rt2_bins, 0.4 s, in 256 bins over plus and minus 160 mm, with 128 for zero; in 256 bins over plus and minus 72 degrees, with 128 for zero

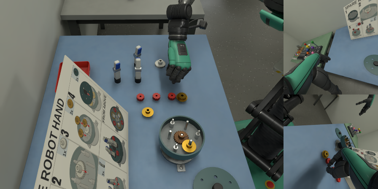R 377 -342 54, 27 -11 -96, 37 93 0, 0, tips 15 38 125, 17 53 126, 7 43 74, -10 40 66, -21 39 60. L 542 178 242, 0 0 -100, -100 0 0, 96, tips 15 12 123, 21 -106 124, 4 -106 125, -12 -107 122, -28 -104 102. Base. Camera 849 8 686, -42 -46 -78, -75 66 2

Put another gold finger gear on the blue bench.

0 128 140 126 121 110 137 187 128 116 128 127 142 128 128 128 128 128 128 128 128 128 128 128 128 128 128 128 128 0 128 128 128 128 128 128 128 128 128 128 128 128 128 128 128 128 128 128
